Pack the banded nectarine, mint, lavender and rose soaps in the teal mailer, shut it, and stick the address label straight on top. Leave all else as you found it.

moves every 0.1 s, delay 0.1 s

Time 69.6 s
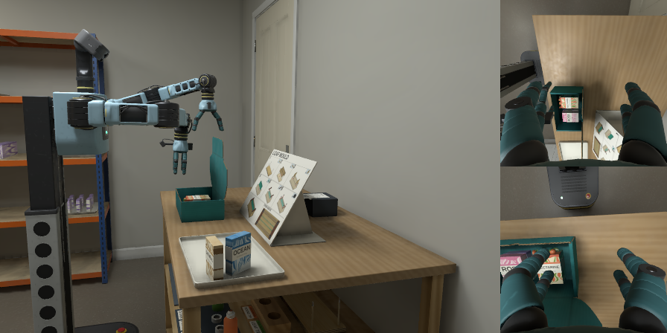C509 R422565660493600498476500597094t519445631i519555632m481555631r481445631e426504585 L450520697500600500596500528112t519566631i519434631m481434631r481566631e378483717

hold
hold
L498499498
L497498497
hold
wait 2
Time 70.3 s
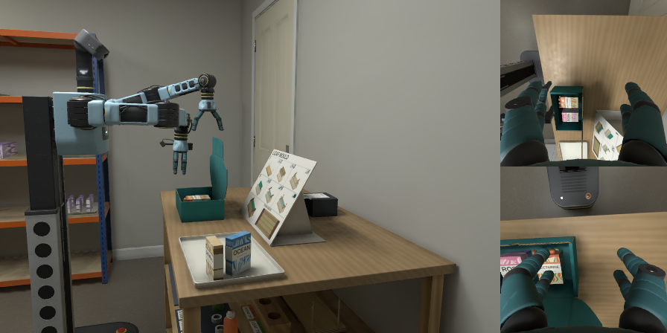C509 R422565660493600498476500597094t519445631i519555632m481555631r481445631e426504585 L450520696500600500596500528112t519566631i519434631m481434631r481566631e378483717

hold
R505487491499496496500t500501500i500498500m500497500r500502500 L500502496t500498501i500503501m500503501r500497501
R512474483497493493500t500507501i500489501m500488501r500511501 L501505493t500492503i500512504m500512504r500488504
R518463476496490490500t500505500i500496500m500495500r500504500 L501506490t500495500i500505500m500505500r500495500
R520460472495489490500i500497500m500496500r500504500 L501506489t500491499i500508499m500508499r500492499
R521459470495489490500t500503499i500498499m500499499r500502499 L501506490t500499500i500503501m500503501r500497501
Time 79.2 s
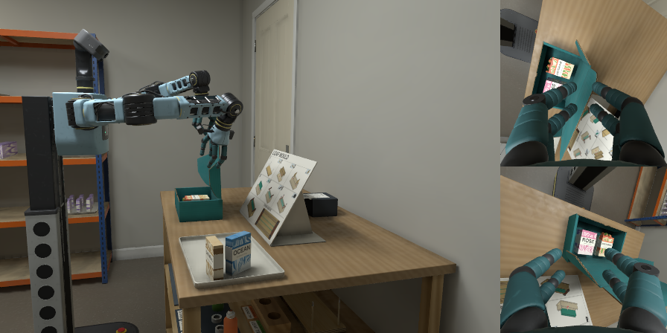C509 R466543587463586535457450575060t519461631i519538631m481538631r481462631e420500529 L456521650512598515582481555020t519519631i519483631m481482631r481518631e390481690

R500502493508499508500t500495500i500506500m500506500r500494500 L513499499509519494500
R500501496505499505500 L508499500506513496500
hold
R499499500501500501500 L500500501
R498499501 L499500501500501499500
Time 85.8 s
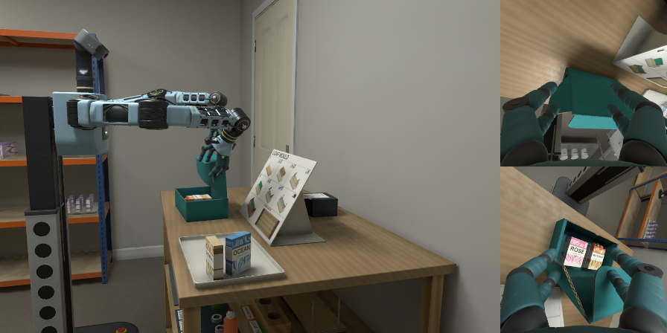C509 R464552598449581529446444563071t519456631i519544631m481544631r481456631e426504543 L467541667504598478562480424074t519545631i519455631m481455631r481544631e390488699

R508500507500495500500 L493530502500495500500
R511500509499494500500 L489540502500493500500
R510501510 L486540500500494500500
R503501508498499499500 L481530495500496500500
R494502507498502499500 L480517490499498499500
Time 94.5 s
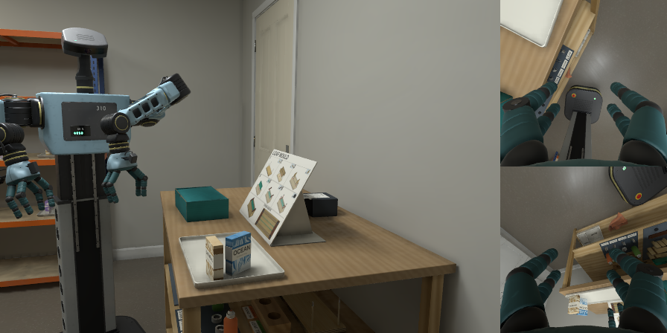C509 R348570506534594493516502599071t519456631i519544631m481544631r481456631e257505520 L406565528514599494428507431074t519545631i519455631m481456631r481545631e432481596

B501502469
B501501477
B500501485
hold
hold
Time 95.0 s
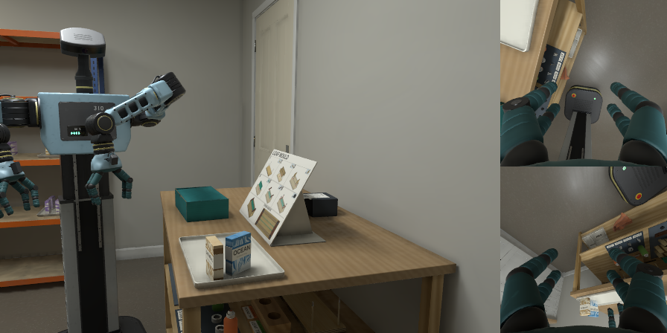C509 R338570505533594490525502597071t519456631i519544631m481544631r481456631e247505529 L398566522514599493422507438074t519545631i519455631m481456631r481545631e430481586

hold
hold
hold
hold
hold
hold
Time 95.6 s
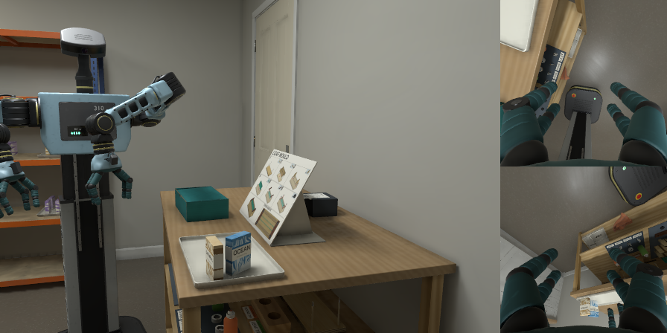C509 R338570506533594490525502597071t519456631i519544631m481544631r481456631e247505529 L398566522514599493422506438074t519545631i519455631m481456631r481545631e430481586

L512485504503506508500t500499500i500501500m500501500r500499499
L523470506507513516500r500501500
L534457509508519524500t500495500i500507500m500506500r500495500
L539452511507522527500t500499500i500501500m500501500r500499500
L540449512502524530500t500495500i500507500m500507500r500492500
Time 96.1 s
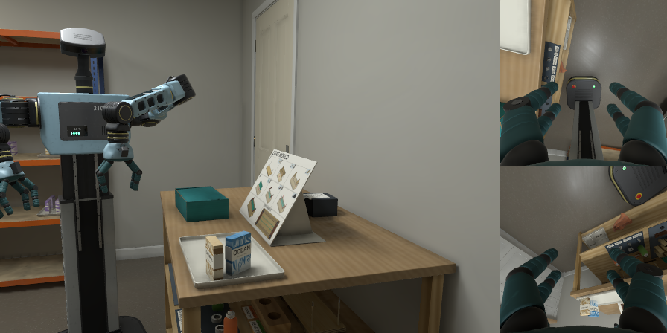C509 R338570506533594490525502597071t519456631i519544631m481544631r481456631e247505529 L406555524494600500413494451068t519543631i519458631m481458631r481543631e438482591

L539449514498524531500t500499500i500501500m500501500r500498500
L539449515492523532500
L540449517488522532500t500499500r500500499
L542450519482520532500r500500499
L544451520478517530500i500501500m500501500r500499500
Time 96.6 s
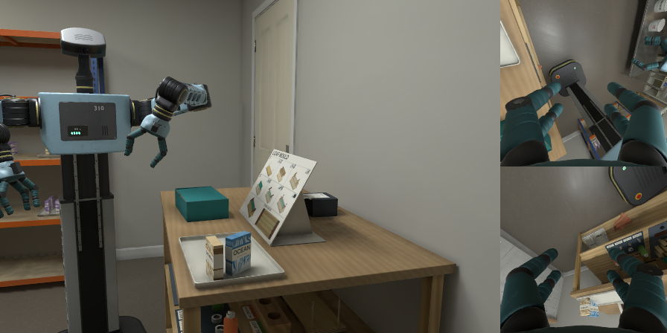C509 R338570506533594490525502597071t519456631i519544631m481544631r481456631e247505529 L422533530450587501414451486064t519540631i519460631m481460631r481540631e452488605

L546453522473514529500t500495500i500507500m500507500r500494500
L548453524470511527500t500499500i500501500m500501500r500498500e514511528
L551455527467508525500t500495500i500507500m500506500r500493500
L554456529465504522500t500499500i500502500m500502500r500498500
L557459532463500520500i500499500m500500499r500500501
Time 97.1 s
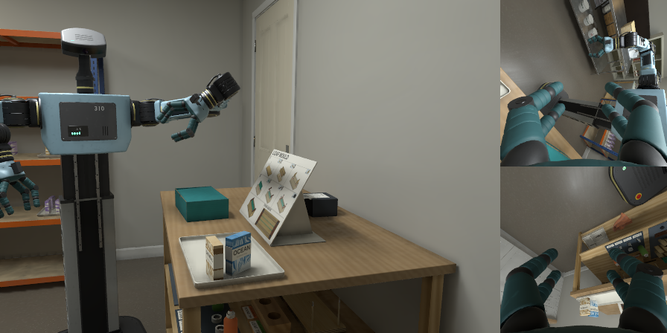C509 R338570506533594490525502597071t519456631i519544631m481544631r481456631e247505529 L442511540419555482442424529056t519536631i519465631m481464631r481535631e460494619

L559461535463496518500t500499500i500499500m500499500r500501500
L561464539464491516500
L563466542466487514500i500501500m500501500r500499500
L564470545468483513500t500496500i500507500m500507500r500493500
L564473547471480512500t500498500i500502500m500503500r500498500
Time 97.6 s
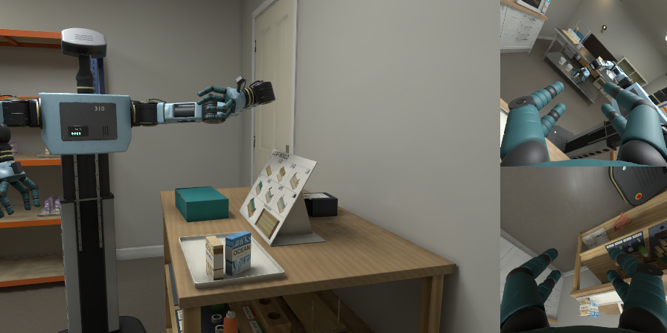C509 R338570506533594490525502597071t519456631i519544631m481544631r481456631e247505529 L469494555414517452453437562054t519535631i519465631m481464631r481535631e463500634

L564476549475477512500t500496500i500506500m500506500r500494500e501507533
L563478550478475513500t500499500i500501500m500501500r500499500e499505533
L563481552482473514500r500500499
L563485553485472516500t500499500i500501500m500501500r500499500
L562488554489472518500i500501500m500501500r500499500
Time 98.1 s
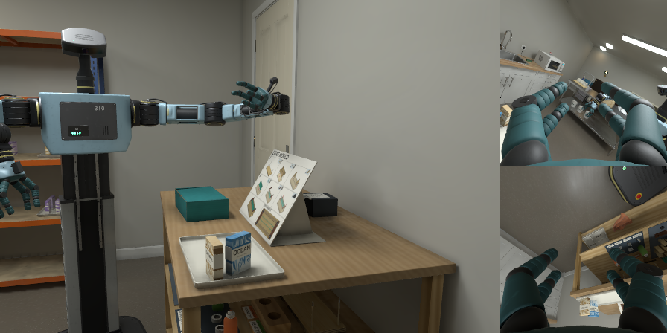C509 R339570506533594490525502597071t519456631i519544631m481544631r481456631e247505529 L498484576437481424440450563047t519532631i519469631m481469631r481531631e463503648

L561490555491472520500t500500501r500500501
L560494556493473523500t500496499i500506499m500506499r500495499
L559498557494474525500t500497500i500502500m500502500r500498500
L558503558495474528500t500495499i500507499m500507499r500492499
L557507559496475530500t500498500i500501500m500501500r500498500
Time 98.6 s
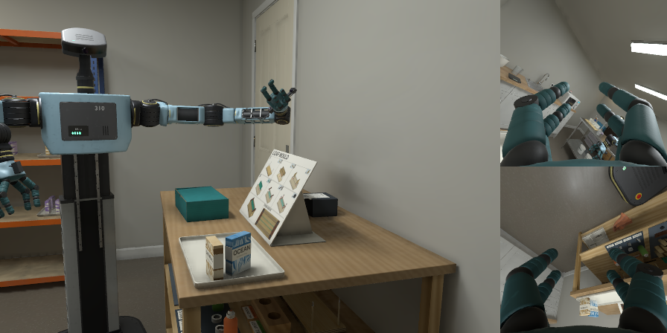C509 R339570506533594490525502597071t519456631i519544631m481544631r481456631e247505529 L526481601482457411436436543040t519528631i519472631m481472631r481528631e460505661

L555513560496476532500t500497499i500506499m500506499r500494499
L552519560496477532500t500498501i500500501m500501501r500500501
L549526559495477533500t500497499i500505499m500505499r500495499
L546532559496477533500t500498501i500501501m500501501r500499501
L541541557497477533500t500497499i500506499m500505499r500494499
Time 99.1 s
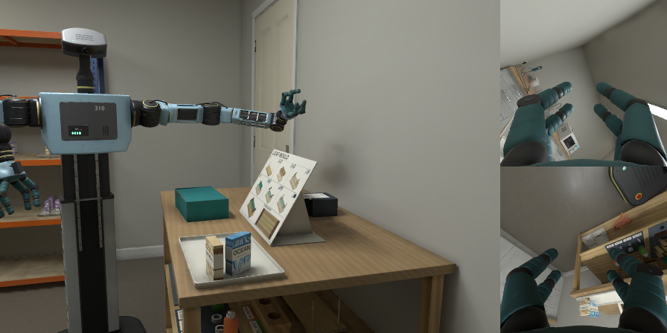C509 R339570506533594490525502597071t519456631i519544631m481544631r481456631e247505529 L550488627534456417460413530031t519524630i519477630m481477630r481523631e456503672

L536549554498477531500t500497501i500501501m500501501r500499501e490495517
L528559546501478529500t500497500i500506499m500506499r500494499e491496515
L521567537504480527500i500500501m500500501r500500501e493498511
L511575523509484524500t500497499i500505499m500505499r500494499e496498507
L503581509513488521500t500499501i500498501m500499501r500502501e498501503
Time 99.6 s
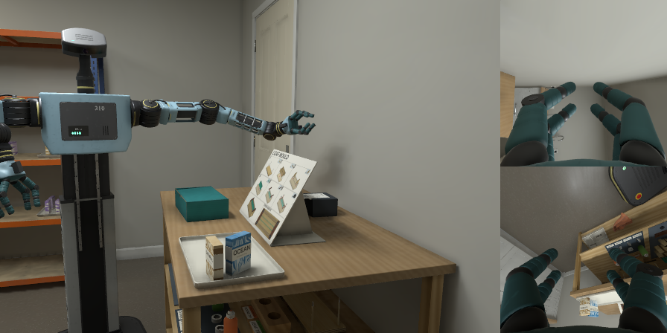C509 R339570506533594490525502597071t519456631i519544631m481544631r481456631e247505529 L565512648573479435492403522024t519521631i519481631m481481631r481519631e452501679

L494582495516493517500r500502500
L488578486516498514500t500501501
L483570481515501511500i500499500m500498500
L481562480514503509500m500499500
L481551481512503507500
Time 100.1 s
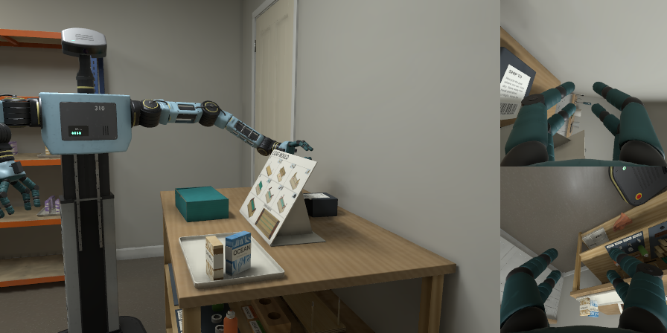C509 R339570506533594490525502597071t519456631i519544631m481544631r481456631e247505529 L562547645578510439513401500024t519521632i519480631m481480631r481520631e452503678

L481544483510504506500
L483537485508504505500
L483534485507504504500
L484531485507504504500
L485529487506504503500
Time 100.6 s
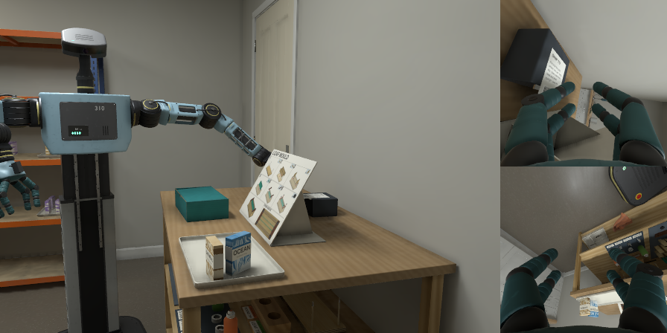C509 R339570506533594490525502597071t519456631i519544631m481544631r481456631e247505529 L555566637574525437520403486024t519521632i519480631m481480631r481520631e454505676

L489521491505503503500
L492513494503502502500
L496505497
hold
hold
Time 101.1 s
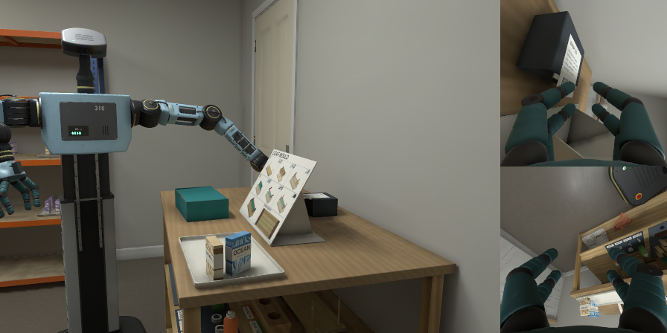C509 R339570506533594490525502597071t519456631i519544631m481544631r481456631e247505529 L551574634570531436523405479024t519521632i519480631m481480631r481520631e455507674

hold
hold
hold
L497498499
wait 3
L494511495499500498500t500499499r500499500
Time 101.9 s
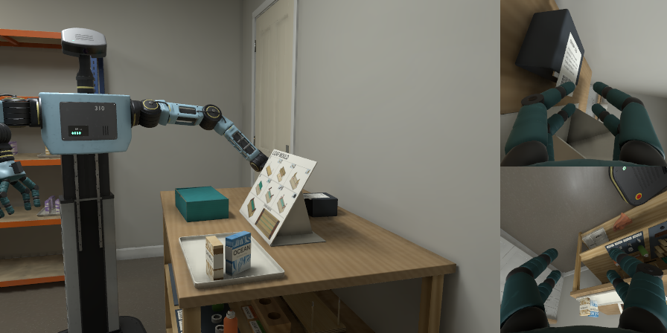C509 R339570506533594490525502597071t519456631i519544631m481544631r481456631e247505529 L551574633570531436523405479024t519521632i519480631m481480631r481520631e455507674

L490523488497500496500t500498500i500501500m500501500
L488530483495501494500t500495498i500506498m500506498r500494498
L491529481495501494500t500498500i500502500m500502500r500498500
L499521481496500495500t500497499i500503499m500506498r500495499
L508514483496500496500t500495498i500501500m500509497r500492497
